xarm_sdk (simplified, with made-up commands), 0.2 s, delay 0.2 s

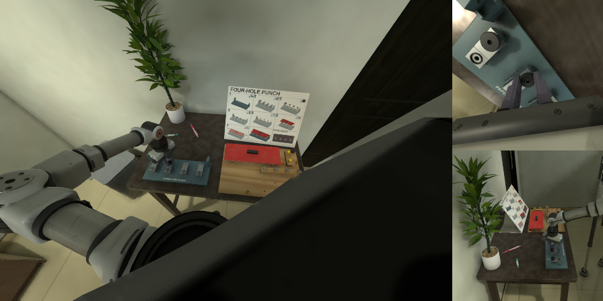R 738 23 56, 0 0 -100, 49 -87 0, 23. Camera 235 -35 703, 53 -28 -80, -47 -88 0
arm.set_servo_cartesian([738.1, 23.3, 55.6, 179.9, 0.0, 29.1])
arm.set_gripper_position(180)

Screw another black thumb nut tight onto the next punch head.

arm.set_servo_cartesian([738.2, 23.3, 57.6, 179.9, 0.0, 28.3])
arm.set_gripper_position(296)
